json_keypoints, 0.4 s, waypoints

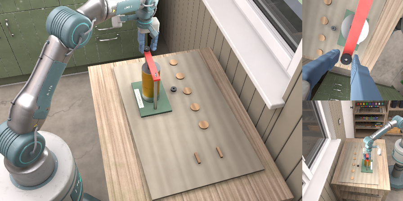R 447 503 258, -6 -1 -100, -97 -25 6, 36. Base. Camera 439 -571 1182, 3 64 -77, 100 -4 0
{"arm": {"points": [454.7, 503.6, 377.3, 474.4, 509.9, 255.8, 420.4, 495.6, 259.2]}, "base": [0.0, 0.0, 0.000]}

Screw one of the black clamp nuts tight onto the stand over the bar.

{"arm": {"points": [461.0, 497.4, 377.1, 467.7, 516.5, 255.6, 447.4, 464.5, 259.2]}}
